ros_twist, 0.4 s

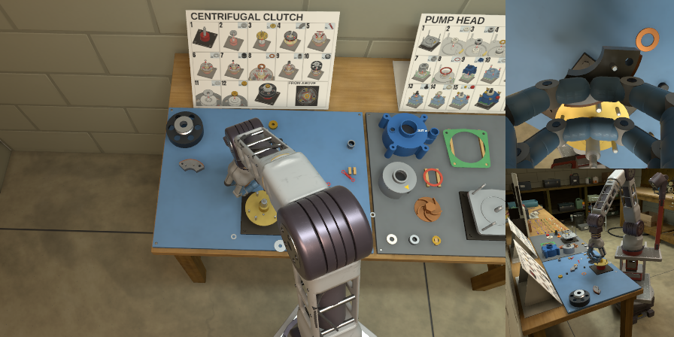R 692 -205 102, 0 0 -100, -21 -98 0, 0, tips 18 -7 130, 18 8 130, -18 5 129, -18 -5 129. Base. Camera 400 123 1199, 26 -31 -92, -77 -64 0

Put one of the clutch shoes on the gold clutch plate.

twist: {linear: {x: -0.065, y: 0.042, z: 0.064}, angular: {x: 0.00, y: 0.01, z: -1.11}}
gripper: {position: 0.000}
thumb: {thumb_x: 0.000, thumb_y: 0.000, thumb_z: 0.000}
index: {index_x: 0.000, index_y: 0.000, index_z: 0.000}
middle: {middle_x: 0.000, middle_y: 0.000, middle_z: 0.000}
ring: {ring_x: 0.000, ring_y: 0.000, ring_z: 0.000}
cmd_vel: {linear: {x: 0.000, y: 0.000}, angular: {z: 0.000}}
